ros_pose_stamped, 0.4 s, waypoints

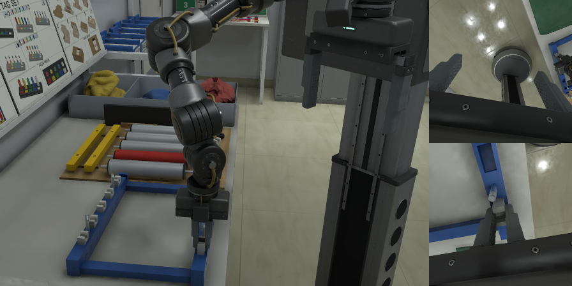R 489 -66 70, 0 0 -100, -67 74 0, 15. L 564 288 491, 0 0 -100, 0 -100 0, 110. Base. Camera 1097 598 691, -64 -66 -39, -73 68 3
right_pose: {position: {x: 0.4891, y: -0.0661, z: 0.0700}, orientation: {x: 0.359, y: -0.933, z: 0.001, w: 0.000}}
right_gripper: {position: 0.0152}
left_pose: {position: {x: 0.5642, y: 0.2877, z: 0.4911}, orientation: {x: -1.000, y: 0.000, z: 0.000, w: 0.000}}
left_gripper: {position: 0.1100}
base: {forward: 0.0000, left: 0.0000, turn_left: 0.000}

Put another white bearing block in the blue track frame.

right_pose: {position: {x: 0.4890, y: -0.0663, z: 0.0574}, orientation: {x: 0.359, y: -0.933, z: 0.001, w: 0.000}}
right_gripper: {position: 0.0002}
left_pose: {position: {x: 0.5642, y: 0.2878, z: 0.4911}, orientation: {x: -1.000, y: 0.000, z: 0.000, w: 0.000}}
base: {forward: 0.0000, left: -0.0001, turn_left: 0.000}
